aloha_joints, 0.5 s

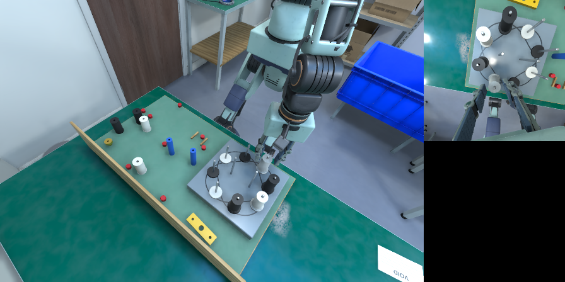R joints -20 37 9 118 -12 26 11, 403 194 115, -1 0 -100, 46 -89 0, 45. Torso joints 308. Base. Camera 760 233 589, -49 -34 -80, -63 77 6
[-0.350, 0.644, 0.151, 2.063, -0.204, 0.453, 0.184, 0.33, 0.308, 0.000, 0.000, 0.000]

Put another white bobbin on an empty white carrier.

[-0.208, 0.448, 0.179, 2.027, -0.143, 0.653, 0.080, 0.33, 0.308, 0.000, 0.000, 0.000]
